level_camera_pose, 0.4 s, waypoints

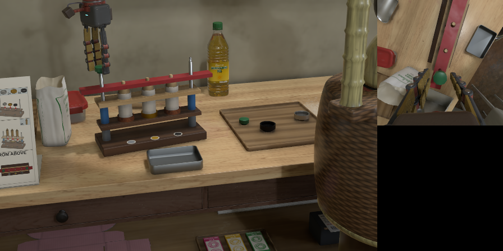R -270 474 1602, 1 100 -1, 62 -1 -79, 51. Camera 742, -1 39 92, 100 3 0
R432618651501600499562499421051

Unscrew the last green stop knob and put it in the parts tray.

R433618651501600499562499421024
